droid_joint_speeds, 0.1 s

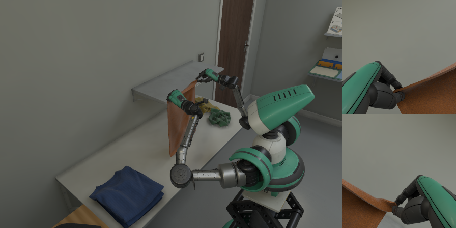R joints 64 26 -13 117 23 -72 21, 584 -175 536, 82 15 -55, 54 10 84, 0, tips 16 40 124, 17 53 126, 6 45 63, -10 43 56, -22 42 51. L joints 89 46 -54 119 22 -66 67, 581 95 515, 80 -23 -55, -57 -1 -82, 0, tips 13 -41 124, 17 -51 126, 6 -45 63, -10 -43 56, -22 -42 51. Torso joints 260. Base. Camera -211 1018 1170, 55 -64 -53, -76 -64 -2

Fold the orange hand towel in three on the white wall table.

[-0.02, 0.04, 0.05, 0.01, 0.12, -0.05, -0.04, 1.00, 0.000, 0.000, 0.000, 0.000, 0.000, 0.000, 0.000, 0.000, 0.000, 0.000, 0.000, 0.000, 0.000, 0.000, 0.000, 0.17, -0.04, -0.04, -0.09, 0.22, 0.01, -0.38, 0.99, 0.000, 0.000, 0.000, 0.000, 0.000, 0.000, 0.000, 0.000, 0.000, 0.000, 0.000, 0.000, 0.000, 0.000, 0.000, -0.001, 0.000, 0.000, 0.00]
